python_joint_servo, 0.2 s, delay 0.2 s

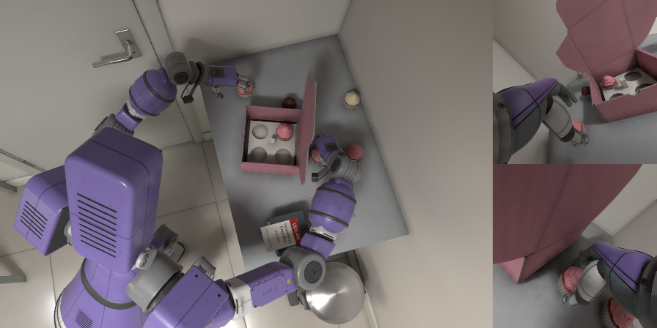R joints 85 32 -48 61 76 -63 -37, 652 -192 30, 0 0 -100, 65 76 0, 52, tips 15 12 124, 23 79 125, 6 78 126, -10 40 66. L joints 68 27 -18 94 55 -76 -15, 613 141 131, 15 -17 -98, -75 63 -22, 67, tips 15 -6 125, 24 -88 126, 6 -88 125, -10 -40 66. Torso joints 398. Base. Camera 230 -224 1250, 20 16 -97, 63 -78 0
right.servo_j([1.484, 0.565, -0.840, 1.063, 1.329, -1.095, -0.644])
right.gripper.move(0.052)
right.move_thumb(0.015, 0.012, 0.124)
right.move_index(0.023, 0.079, 0.125)
right.move_middle(0.006, 0.078, 0.126)
right.move_ring(-0.010, 0.040, 0.066)
left.servo_j([1.194, 0.472, -0.318, 1.640, 0.962, -1.319, -0.262])
left.gripper.move(0.067)
left.move_thumb(0.015, -0.006, 0.125)
left.move_index(0.024, -0.088, 0.126)
left.move_middle(0.006, -0.088, 0.125)
left.move_ring(-0.010, -0.040, 0.066)
torso.move(0.398)
base.move(0.000, 0.000, 0.000)

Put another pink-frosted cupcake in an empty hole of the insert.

right.servo_j([1.490, 0.571, -0.838, 1.078, 1.328, -1.106, -0.632])
right.gripper.move(0.034)
right.move_thumb(0.015, 0.019, 0.124)
right.move_index(0.023, 0.075, 0.125)
right.move_middle(0.006, 0.075, 0.125)
right.move_ring(-0.010, 0.040, 0.061)
left.servo_j([1.412, 0.342, -0.403, 1.174, 0.834, -1.313, -0.195])
left.move_thumb(0.015, -0.005, 0.125)
left.move_index(0.024, -0.088, 0.125)
